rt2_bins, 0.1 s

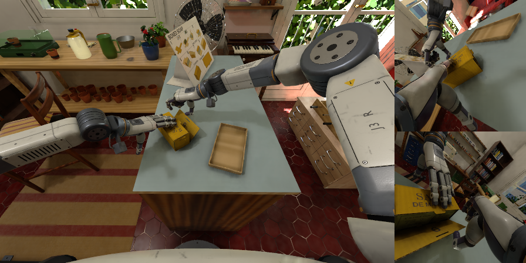R 619 82 911, 5 34 -94, 11 93 34, 36, tips 14 12 112, 15 81 113, 6 44 74, -10 40 66, -21 39 60. L 488 164 881, 13 -15 -98, -64 75 -20, 96, tips 17 31 114, 27 -144 97, 4 -155 100, -18 -145 97, -39 -126 82. Base. Head 0 49. Camera 128 -1 1343, 66 0 -75, 0 -100 0

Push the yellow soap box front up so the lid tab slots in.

0 124 133 132 128 128 128 164 128 128 128 128 128 128 128 128 128 128 128 128 128 128 128 128 128 128 128 128 128 0 128 128 128 128 127 127 128 128 128 128 128 128 128 128 128 128 128 128 128 128
